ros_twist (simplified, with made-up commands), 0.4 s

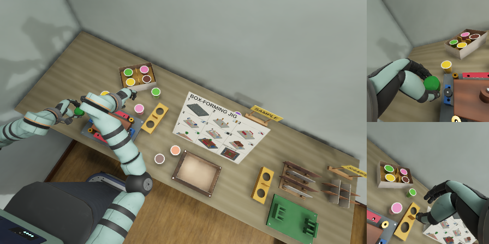R 583 -51 268, 5 -1 -100, 98 -17 5, 34, tips 12 16 104, 18 62 105, 3 63 105. L 476 148 170, 20 -27 -94, -79 -61 1, 32, tips 13 -16 104, 18 -61 105, 4 -61 105. Base. Camera 373 -315 964, 32 3 -95, 42 -90 11

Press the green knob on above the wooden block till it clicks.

right_twist: {linear: {x: 0.000, y: 0.000, z: 0.000}, angular: {x: 0.00, y: 0.00, z: 0.00}}
right_gripper: {position: 0.035}
right_thumb: {thumb_x: 0.000, thumb_y: 0.000, thumb_z: 0.000}
right_index: {index_x: 0.000, index_y: 0.000, index_z: 0.000}
right_middle: {middle_x: 0.000, middle_y: 0.000, middle_z: 0.000}
left_twist: {linear: {x: 0.041, y: -0.204, z: -0.023}, angular: {x: 0.01, y: 0.00, z: -0.23}}
left_gripper: {position: 0.017}
left_thumb: {thumb_x: 0.000, thumb_y: 0.000, thumb_z: 0.000}
left_index: {index_x: 0.000, index_y: 0.000, index_z: 0.000}
left_middle: {middle_x: 0.000, middle_y: 0.000, middle_z: 0.000}
cmd_vel: {linear: {x: 0.000, y: 0.000}, angular: {z: 0.000}}
